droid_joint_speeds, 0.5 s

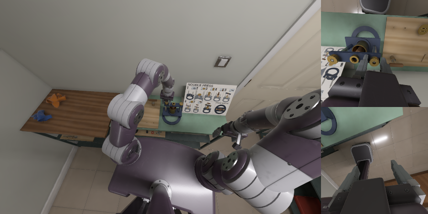R joints 28 -7 31 131 0 25 -28, 257 -293 332, 0 0 -100, 0 -100 0, 94. L joints -15 37 29 81 0 34 -164, 479 77 230, 0 0 -100, -1 100 0, 38. Torso joints 875. Camera 8 15 936, 51 12 -85, 23 -97 0

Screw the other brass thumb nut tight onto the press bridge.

[0.00, 0.00, 0.00, 0.00, 0.00, 0.00, 0.00, 0.00, 0.00, 0.00, 0.00, 0.00, 0.00, 0.01, 1.41, 0.60, 0.000]
